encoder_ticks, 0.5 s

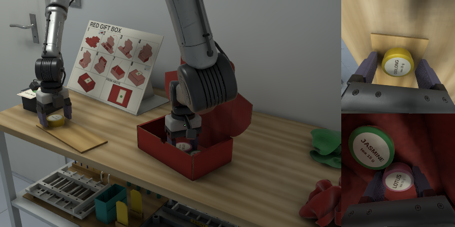R joints 14 17 -87 86 16 -70 -13, 182 -24 875, 0 0 -100, -100 -7 0, 56. L joints -28 48 -83 91 -32 -46 41, -165 289 880, 0 0 -100, 92 40 0, 78. Torso joints 686. Base. Camera -170 -1025 1472, 27 87 -42, 95 -30 0
2204,2242,1063,3022,2227,1248,1905,56,1733,2590,1107,3088,1688,1524,2519,78,686,0,0,2048

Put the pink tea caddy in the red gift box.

2204,2242,1063,3018,2226,1252,1904,73,1734,2590,1108,3086,1688,1525,2519,52,686,0,0,2048
